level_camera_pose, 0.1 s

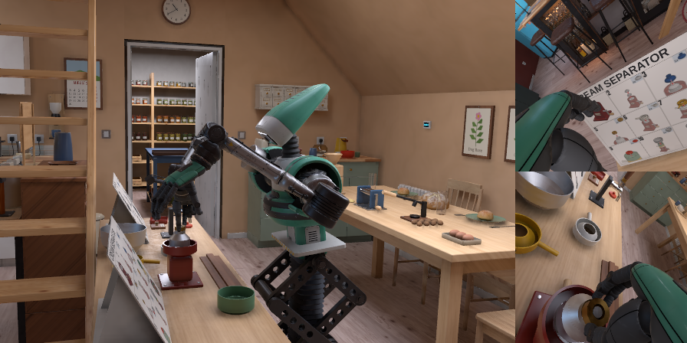R -253 400 1641, 0 100 -2, -1 2 100, 29, tips 17 26 124, 24 70 126, 6 69 124, -10 43 56, -22 42 50. L -201 270 1255, 0 100 0, 89 0 45, 96, tips 15 12 123, 21 -106 124, 4 -106 125, -13 -107 122, -28 -104 102. Base. Camera 598, 0 12 99, 100 -2 0
R437600660500600498499502600029t500500500i500500500m500500500r500500500l500500500 L450567564500600500589500545096t500500500i500500500m500500500r500500500l500500500 B500500500

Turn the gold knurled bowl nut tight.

R437600660501600498487502599028t500499500i500501500m500501500
